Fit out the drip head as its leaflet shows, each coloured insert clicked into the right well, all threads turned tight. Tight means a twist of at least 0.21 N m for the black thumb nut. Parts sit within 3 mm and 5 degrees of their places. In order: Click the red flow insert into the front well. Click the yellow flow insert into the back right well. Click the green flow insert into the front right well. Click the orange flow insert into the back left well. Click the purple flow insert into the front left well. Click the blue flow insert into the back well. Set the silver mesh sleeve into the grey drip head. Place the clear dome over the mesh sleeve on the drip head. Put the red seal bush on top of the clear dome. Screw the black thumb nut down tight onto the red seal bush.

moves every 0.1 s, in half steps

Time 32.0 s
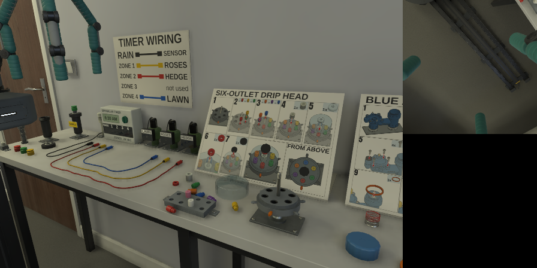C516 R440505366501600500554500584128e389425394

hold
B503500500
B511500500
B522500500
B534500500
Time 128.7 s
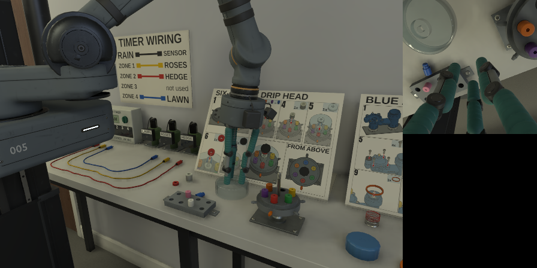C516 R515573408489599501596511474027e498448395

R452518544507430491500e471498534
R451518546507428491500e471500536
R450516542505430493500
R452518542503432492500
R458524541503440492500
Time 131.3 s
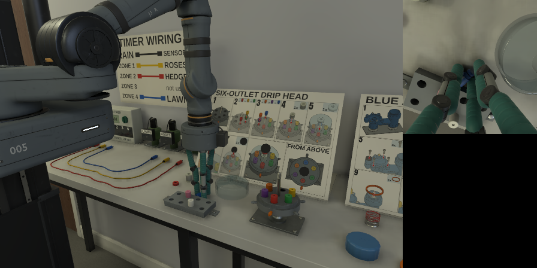C516 R497592425500600500580500559019e490460418

R501498508500520500500
R500498512500526500500
R498498512500528500500
R498498512500526500500
R499500510500524500500
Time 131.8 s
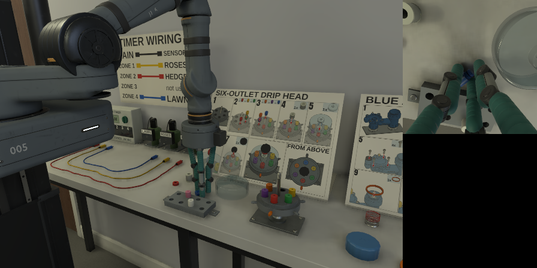C516 R497591427500600500592500540019e490459420

R499500510500522500500
R499502510500522500500
R501502510500522500500
R501502508500520500500
R499502508500518500500
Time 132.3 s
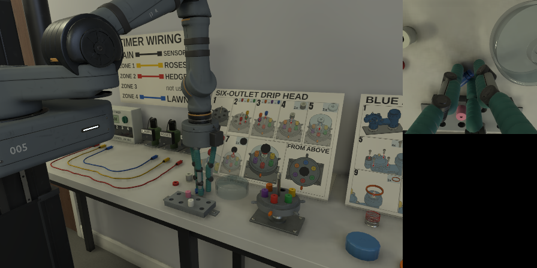C516 R497591430500600501598500521019e490460423

R499502508500518500511
hold
hold
hold
hold
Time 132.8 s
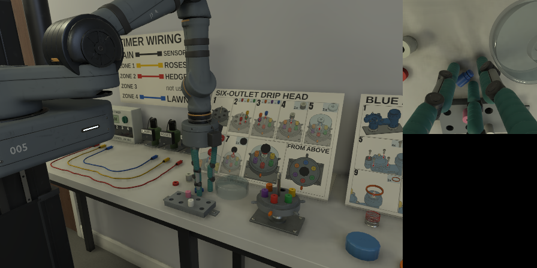C516 R496592431500600501599500512030e490460424

hold
R500480500500502500500
R500462500500506500500
R496454501500524500503
R488454500500548500500
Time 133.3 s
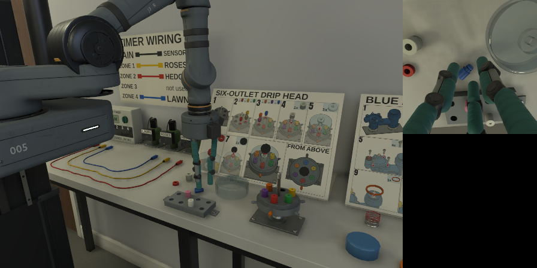C516 R497586431500600501600500508030e488453423

R480472497498574500500
R478492495498590500500
R478504495498594500500
R482510496498584500500
R487514494498562500500
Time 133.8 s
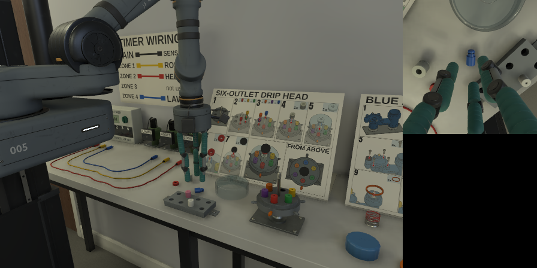C516 R491582431501600500574500433033e485450425

R490514497500540500500
R496508499500518500500
hold
hold
R500518502
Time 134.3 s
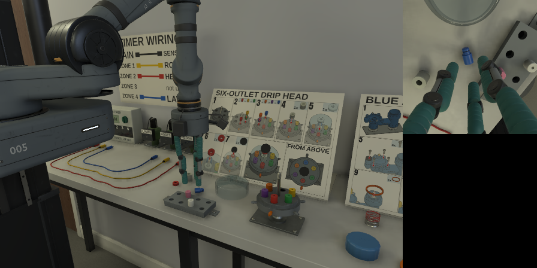C516 R490584430501600500560499420033e484452425

R498534502
R498538500502500502500
R500532500
R500518500
hold
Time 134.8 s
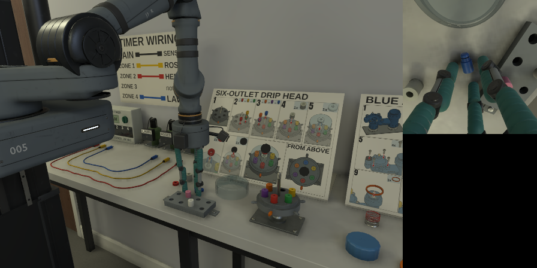C516 R490592430499600500560500420033e485460424

hold
R500500500500500498485
hold
hold
hold
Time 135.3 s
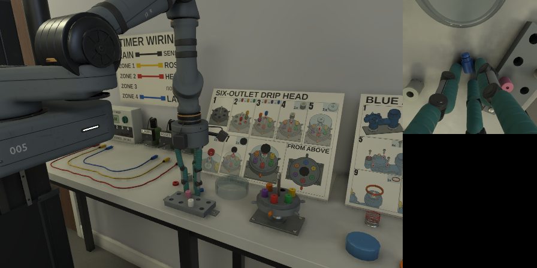C516 R490592431500600500560500420020e484460424

hold
hold
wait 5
R502482500
R502464500
R502460502500498500500
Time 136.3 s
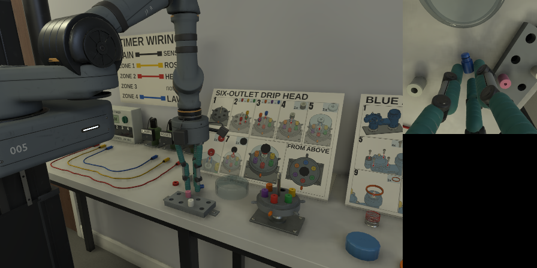C516 R490589431500600500560500420019e484456424

R502462500500496500500
R502462498500496500500
R502464500500494500500
R506474503500490500500
R508484499500484500500
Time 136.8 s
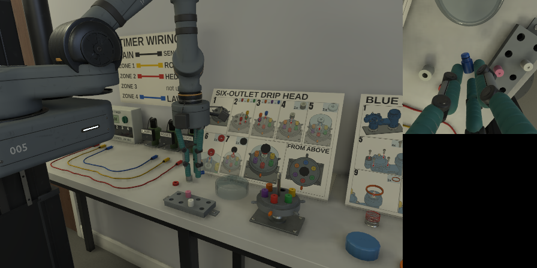C516 R491578431500600502565501424019e483446424

R511486493498482502500e496488499
R513484492498484502500
R513482492498482500500
R515486492498478498500
R532492488498456500500
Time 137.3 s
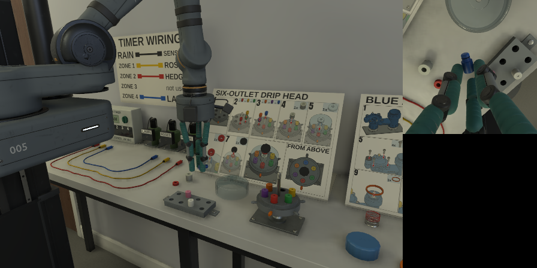C516 R494574429500600501577500436019e482443421

R552496485500432500500
R561500484500420500500
R561500484500416500500
R559500484500416500500
R559500484500416500500
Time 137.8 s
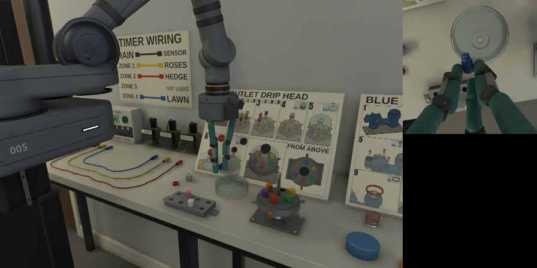C516 R510573425500600500600500504019e489445414

R561500484502416498500
R561500484502416498500
R561500484500416500500
R561500484500414500500
R561500484500414500500
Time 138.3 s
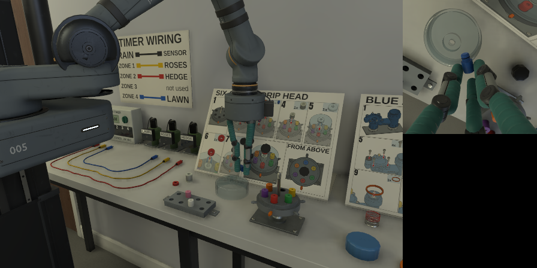C516 R526573421500600500567500575019e497450407

R561500484500416498500
R561502484502416498500
R561502484502416500500
R559500480500416500500
R558500475500416498500
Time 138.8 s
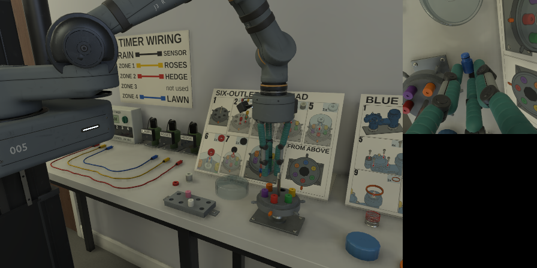C516 R543573416500600500493500600019e504458400

R554500471500416498500
R549500462500416500500
R544500459500422500500
R542500457500428498500
R531500466500444498500
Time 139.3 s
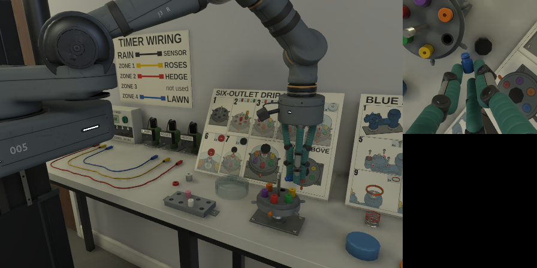C516 R556573406500600500427500568019e510465392

R519500476500462500500
R510500489500480500500
hold
hold
hold
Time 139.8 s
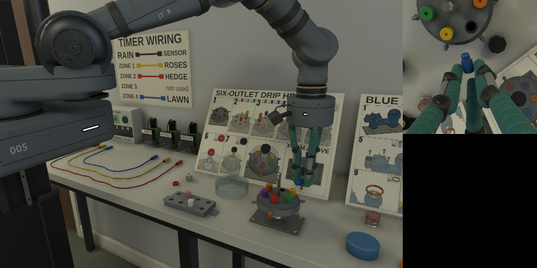C516 R559573402500600500416500554019e511467389

R500514498
R500530498500500502500
R500542498
R498544500
R498540500
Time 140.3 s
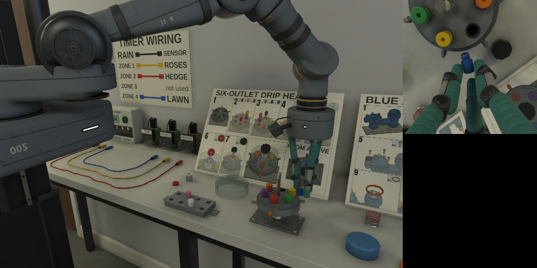C516 R559581402499600500416500554019e513472390

R496530499
R489516494
R483504492
R487490492
R494480497
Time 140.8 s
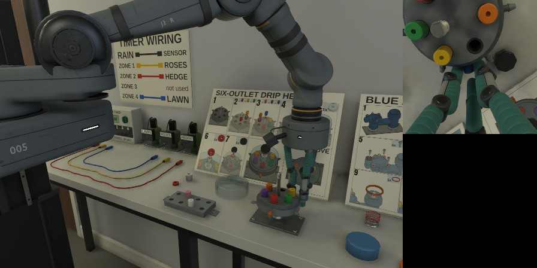C516 R556584401500600500416500554019e513472389

R500474500
R498472500
R498472500
R498472500
R496478499
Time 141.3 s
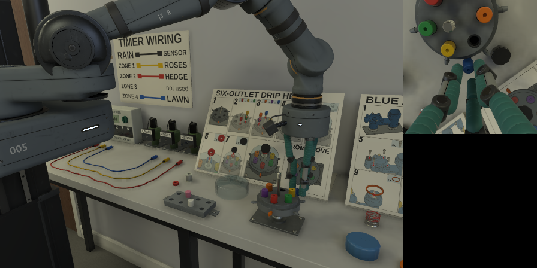C516 R556577401500600500416500554019e511467389

R496482497
R496480497
R498476498
R498472500504498497500
R494472499511492493500
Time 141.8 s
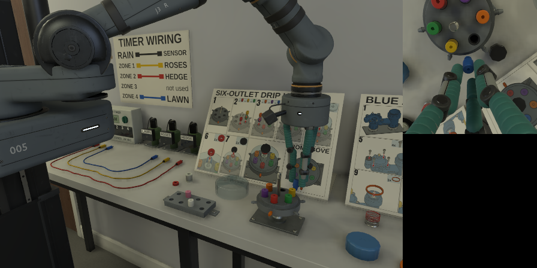C516 R555572400500600500416500554019e509462387

R484480500513480492500
R477488503513470490500
R475494505512466487500
R473498504512464487500
R471498504510462487500
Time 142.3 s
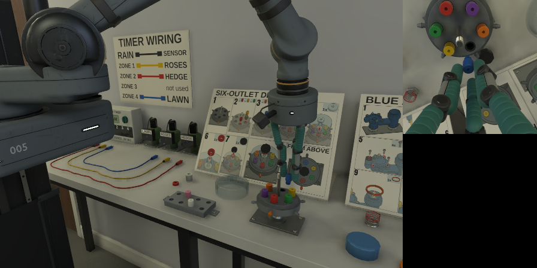C516 R549568401510599514405505529019e503453380

R473498502510464485500
R479498503508472489500
R484498502505480493500
R492498503503488496500
R498500502502496498500
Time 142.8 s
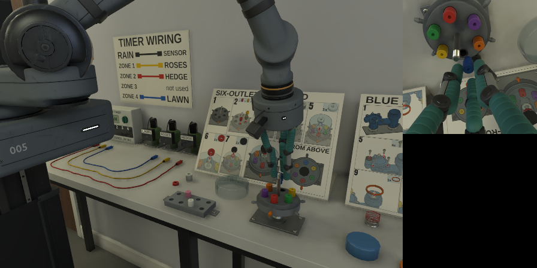C516 R544567402515596522401514507019e498450374

hold
hold
R507506495496500503500
R511512491493500507500
R507516495495500505500
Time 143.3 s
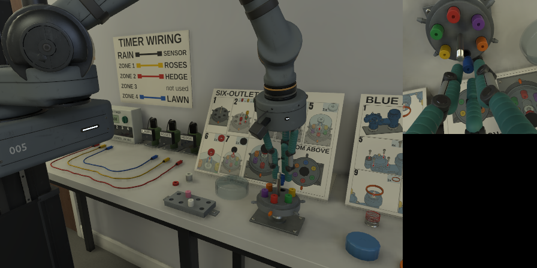C516 R545568401514597521401513506019e500452375

R502516498
R500512498
R498512500
R500512502
R500510500
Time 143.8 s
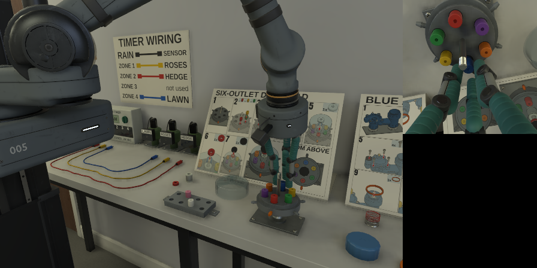C516 R546572401512597520401511506019e502454376

hold
R500502500
hold
hold
R500500500498500500491
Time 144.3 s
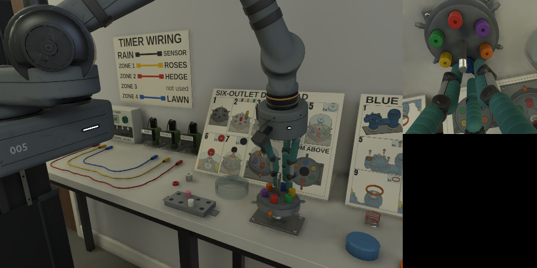C516 R546573401512597519401511506019e502455376

R500500500498500500491
R500500500500500500491
hold
hold
hold
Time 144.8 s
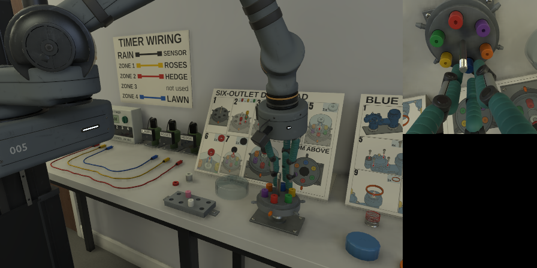C516 R546573401512597519401511506018e502455376

hold
R500510500
R500518500
R500524500
R500530500
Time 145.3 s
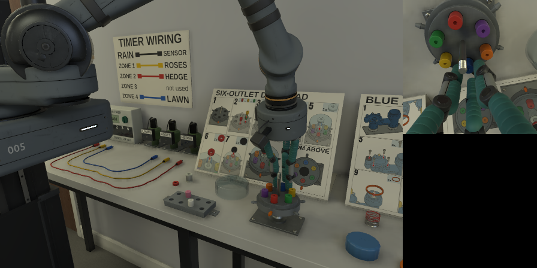C516 R546573401513597519401512506018e503455376

hold
hold
hold
hold
R500510498
R502500498
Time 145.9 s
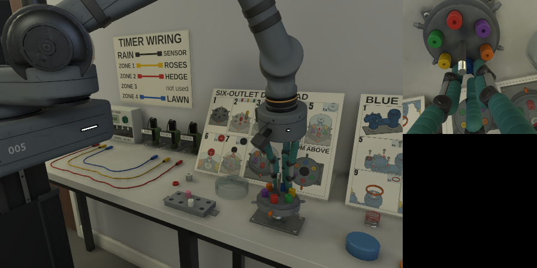C516 R546574401513597519401512506017e503456377

R502496498
hold
hold
R502498498500500500510
R502500498500500502506
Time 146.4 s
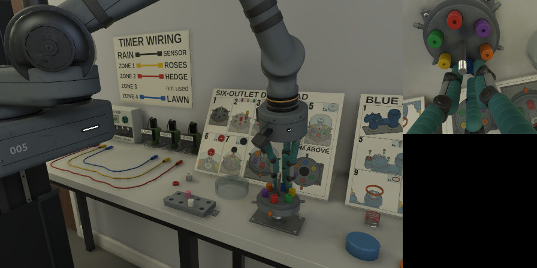C516 R546574401512597519401511506018e503456376

hold
hold
hold
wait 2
R500482500
R496466503500500502510
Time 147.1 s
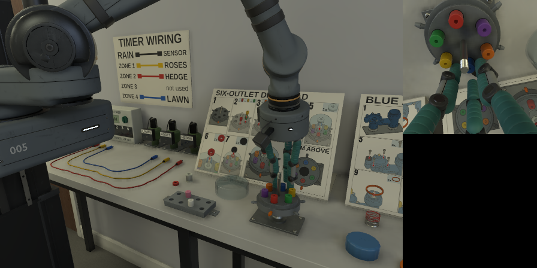C516 R546573401511597519401510506023e503455376

R482468516498500502500
R462482531496500501500
R441496551494500503500
R425506565491498505500
R418512568491498505500
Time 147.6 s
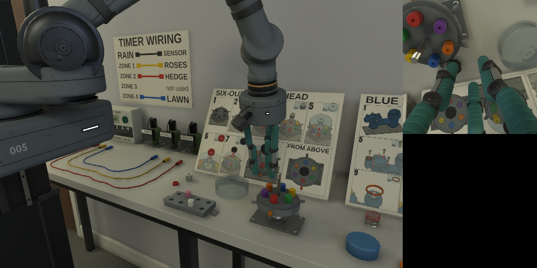C516 R534569411509598515400508505033e496449386

R416512569491500505500
R414512569493500505500
R414512569493500505500
R416510569491500505500
R416510569491500507500e464498588
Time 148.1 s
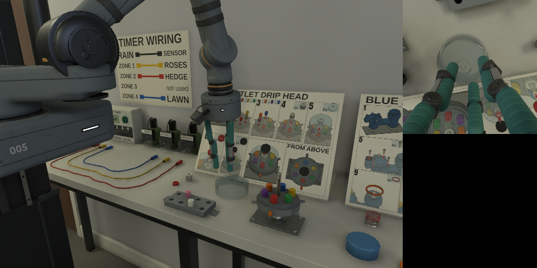C516 R511572430505600508400505504033e487446407

R416512568493500507500e464500586
R419514566493500505500e459506579
R425518561494500503500
R435522552494500503500
R455528536496500503500
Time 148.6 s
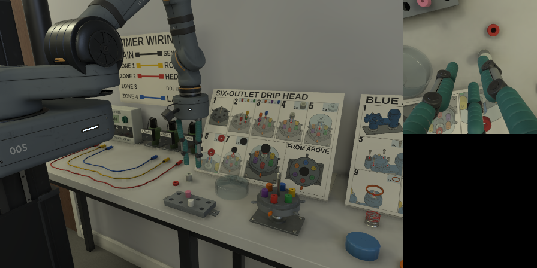C516 R490577447501600501400501504033e476449429

R475528521
R491516509
hold
hold
R500518500
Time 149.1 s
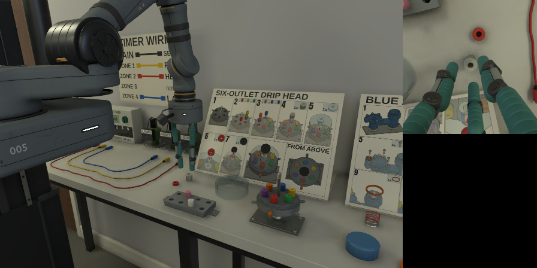C516 R486580450500600500400500504033e475452433

R500534500
R500538500
R500530502500500500500
R500518500
hold
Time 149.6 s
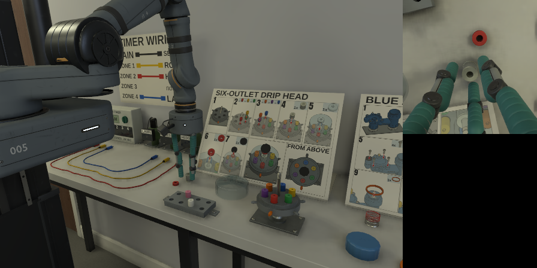C516 R486589451500600500400500504033e477458437

hold
R500498500500500500485
hold
R500500500
hold
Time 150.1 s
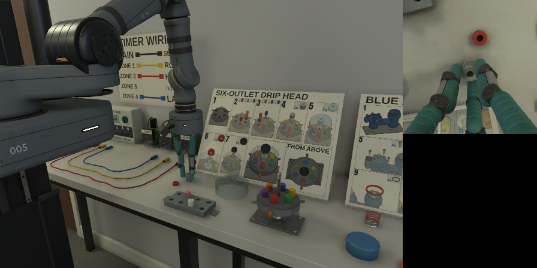C516 R486588451500600500400500504022e477458437

hold
hold
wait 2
R502484498
R507466493500498502500
R521462479500494502500
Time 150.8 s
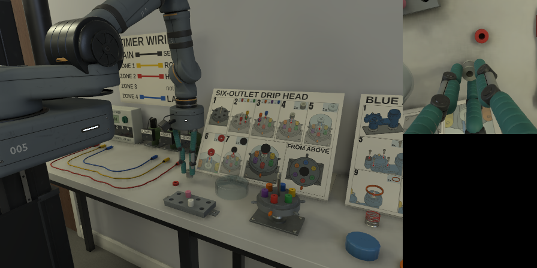C516 R487584449499600500400499503020e477455435

R538468461500490500500
R556468445500484500500
R568464432500480500500
R572462427500480500500
R570462429498482500500
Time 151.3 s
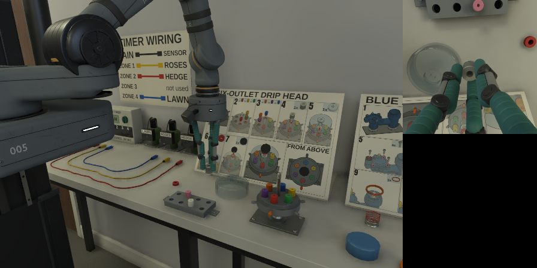C516 R504574432499600500401499487020e485448417

R572462429498480500500
R572462427500480500500
R572464427500480500500
R572464427500480500500
R572464429498480500500
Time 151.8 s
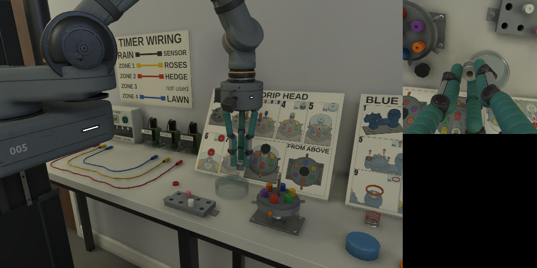C516 R524563412499600500405499469020e491444397

R572462429498480498500
R568464432500482498500
R563468436500484498500
R547476452500486500500
R532484470498490500500
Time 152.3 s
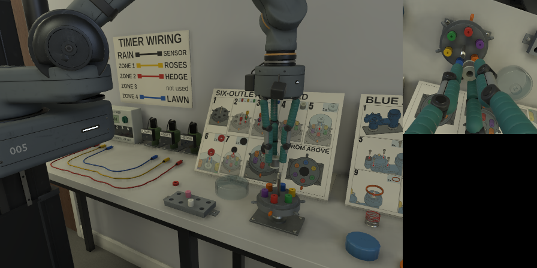C516 R539555396499600500411499455020e496444383

R516492488
hold
hold
R500502500
R500502498
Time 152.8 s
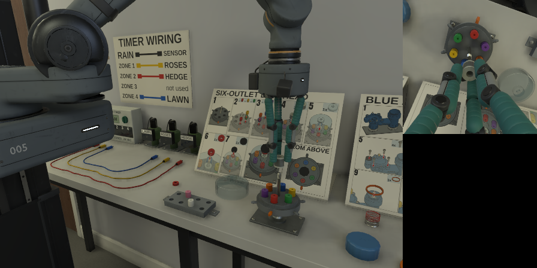C516 R541554395500600499411499454020e496445382

R499504494
R497506490502500498500
R498508488
R497508490
R499510496
